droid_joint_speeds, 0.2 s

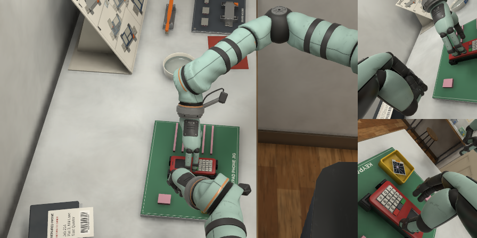R joints 78 48 -67 92 127 -71 -28, 496 -54 65, 0 0 -100, -15 99 0, 43, tips 12 11 105, 18 67 105, 4 67 105. L joints 90 73 -80 128 65 -49 68, 490 104 143, 16 -13 -98, -76 62 -21, 0, tips 18 -37 68, 15 -38 104, 5 -37 63. Torso joints 206. Base. Camera 343 795 1185, 14 -65 -75, -97 -23 1

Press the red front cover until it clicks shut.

[0.00, 0.00, 0.00, 0.01, 0.00, 0.00, 0.01, 0.51, 0.000, 0.000, 0.000, 0.000, 0.000, 0.000, 0.000, -0.005, 0.000, 0.00, 0.00, 0.00, 0.01, 0.00, 0.00, 0.01, 1.00, 0.000, 0.000, 0.000, 0.000, 0.000, 0.000, 0.000, 0.000, 0.000, 0.000, 0.000, 0.000, 0.00]
